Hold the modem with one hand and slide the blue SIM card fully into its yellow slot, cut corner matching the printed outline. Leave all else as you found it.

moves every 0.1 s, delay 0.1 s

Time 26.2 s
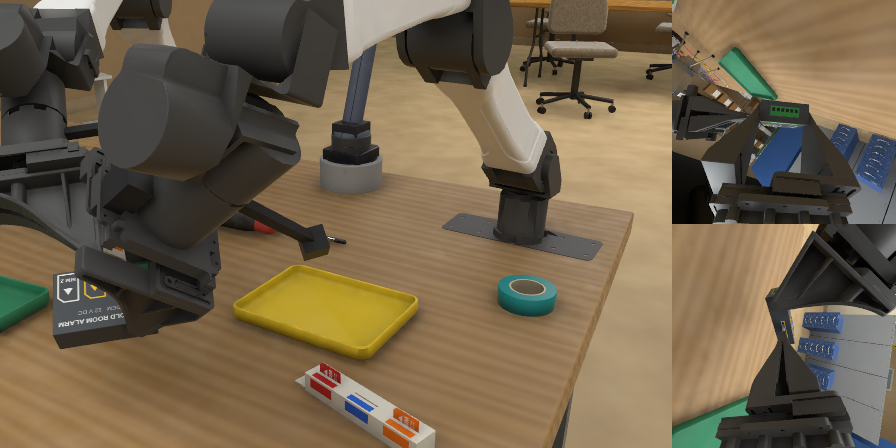C523 R450557378526551418511414450000 L457565371423562516514541410055

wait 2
R502506497 L496488507502502504500
R501509496499501500500 L494484512503503505500
R500511495 L494483513504504505500
R500513494499501501500 L493482515504504506500
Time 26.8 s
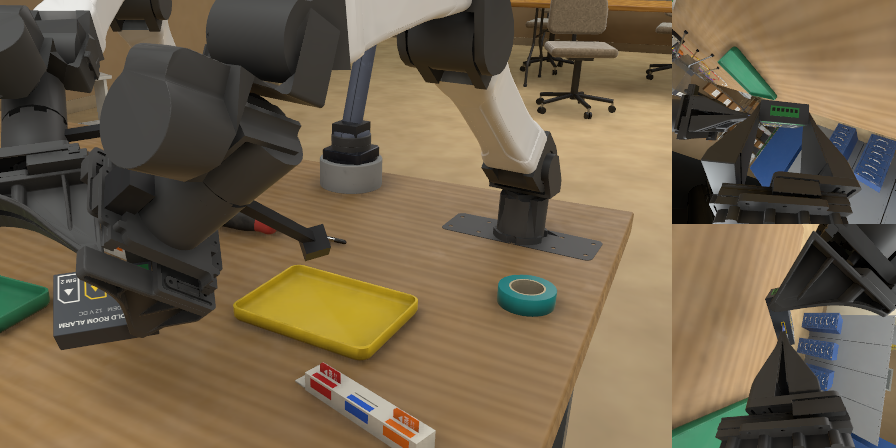C523 R451557377526550418511414451000 L457564372423561517513541410055

R501516493 L492479519505505507500
R501520493502502501500 L490478523506506507500
R500522494503502502500 L488474529507508508500
R498523495504502502500 L486470534509510509500
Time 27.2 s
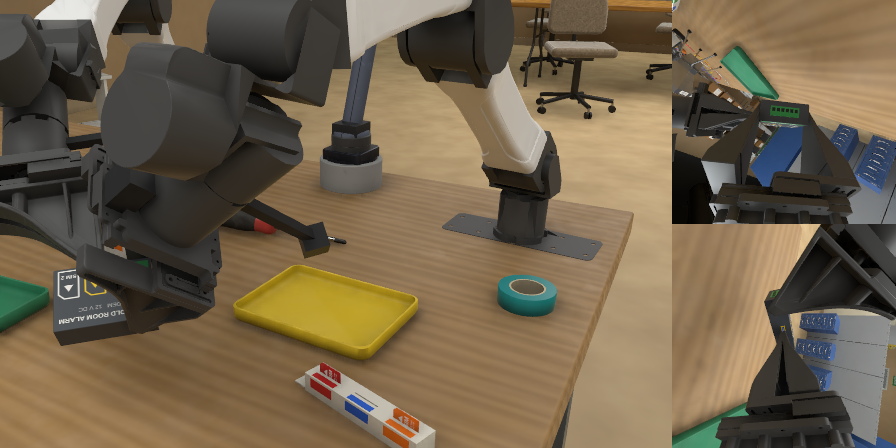C523 R451559376526549417511413452000 L457564373422560518513543411055

R498523497 L486470535
L487472533
R499517498503502501500 L491479524506507507500
R499512498502501501500 L495486514502504505500
R499508499501501500500 L498491507501502503500
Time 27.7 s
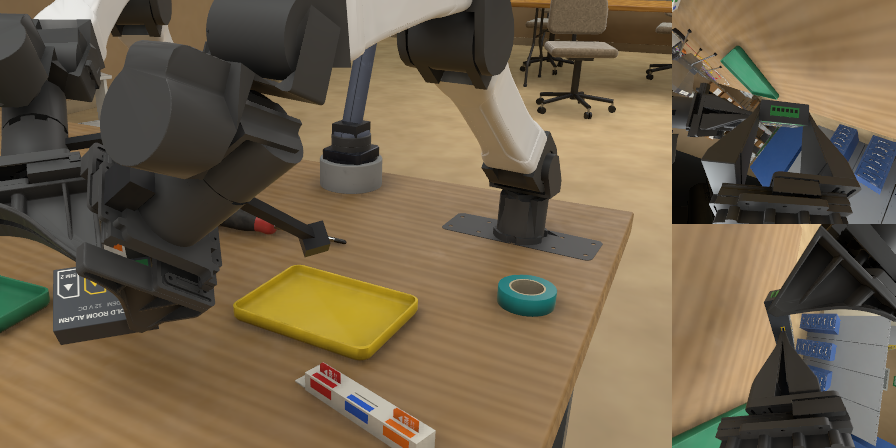C523 R451558376526549417512413452000 L457563372422560518513543411055

R500506499501500500500 L499495502500501502500
R501505498 L500495501499501501500
hold
L499493502500501502500
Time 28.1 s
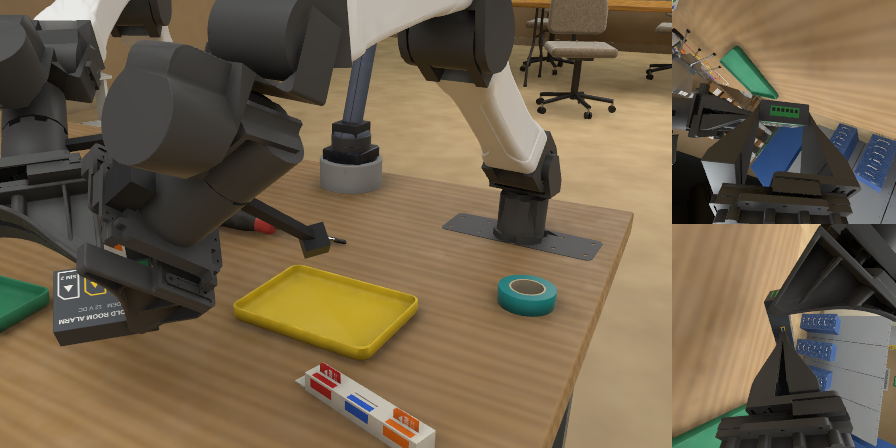C523 R451559375526549417512413452000 L457564372423561517513542410055

hold
hold
R500503500500500500516
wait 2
R500504500 L498493503
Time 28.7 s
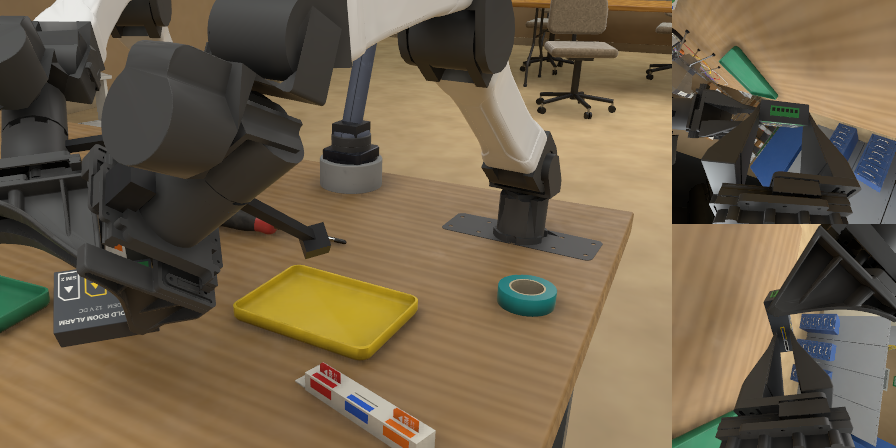C523 R451558375526549417511413452016 L457564372423561517513542410055

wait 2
R497497505500500500500
R492492511
R492488516
R492486517499500500500
R495488512
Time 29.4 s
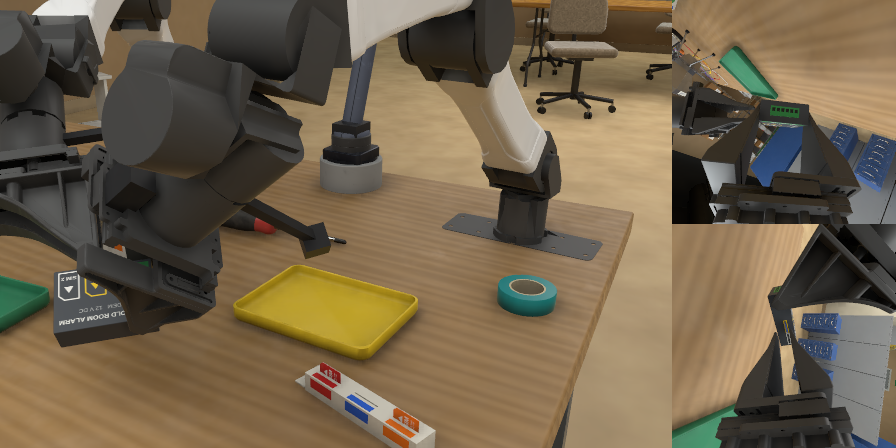C523 R449557379526550417511413452016 L457564372423561517514542410055

hold
hold
R499496501
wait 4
R492490510 L497499502497504501500
R485484519500500500533 L496504501494507499500
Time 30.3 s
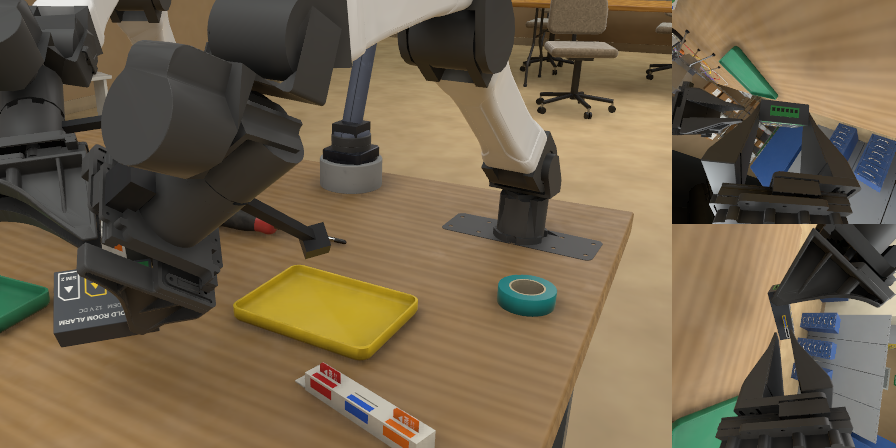C523 R448555381526549417511413452016 L457564372423561517513542410055

R479478528 L496508497490512499500
R479476532499500500540 L496509494486515500500
R482479531499499500526 L496511492483519501500
R486484526 L496512492481522502500
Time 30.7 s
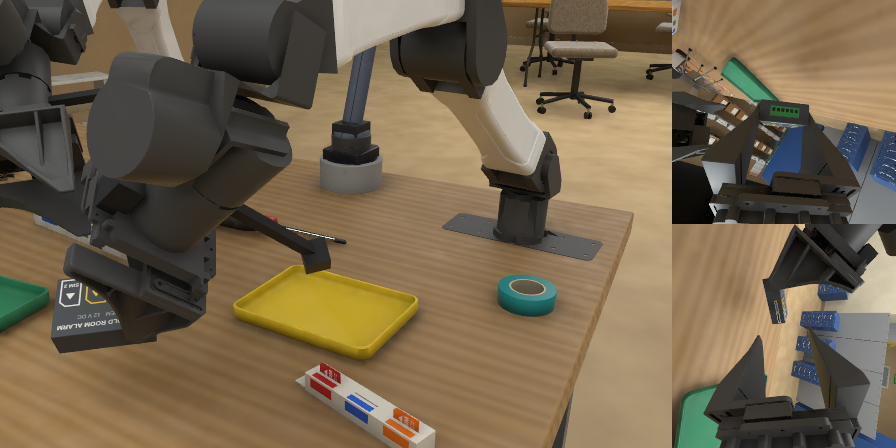C523 R442549388526549417511413452069 L457567371426564519504532405055

R491490517 L495513491480523503500
L495514492480524504500
L495512492480523504500
L495510491480523505500
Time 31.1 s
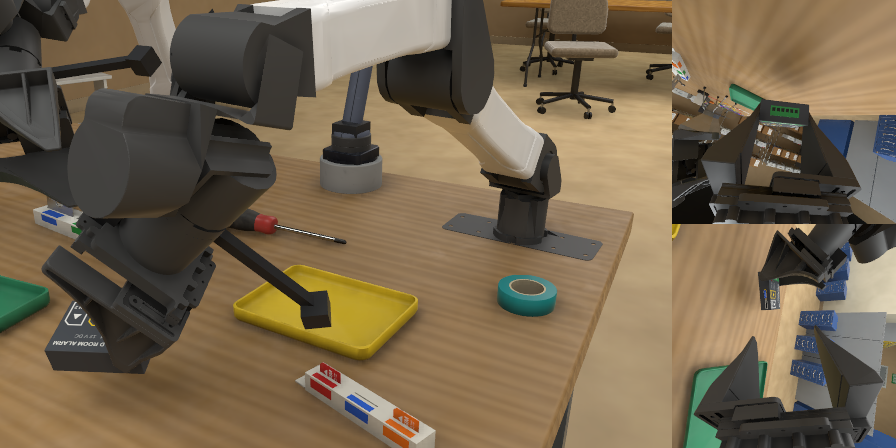C523 R439545394526549417511413452075 L456573368430567523479511403055

L494510492482521505500
L494511494484520504500
L494512496488516503500
L495512498491512502500
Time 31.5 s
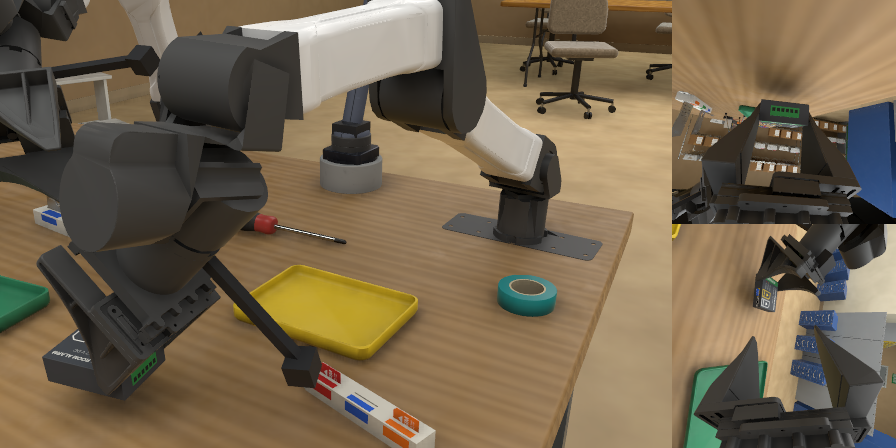C523 R439546394526549417511413452075 L454577365433569525455489412055

L496511499
L497509500499503501500
L498510501501501500500
L498509502
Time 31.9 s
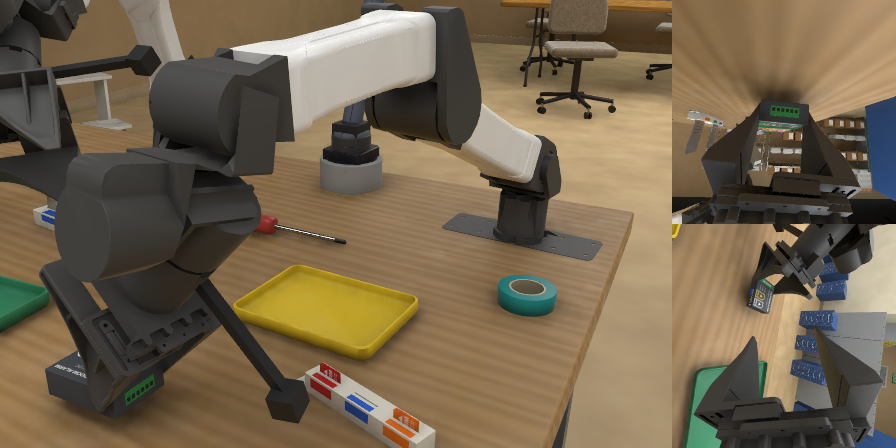C523 R439546394526549417511413452075 L454581365435571527447482417055

L498506501501501500500
L498505501
hold
hold
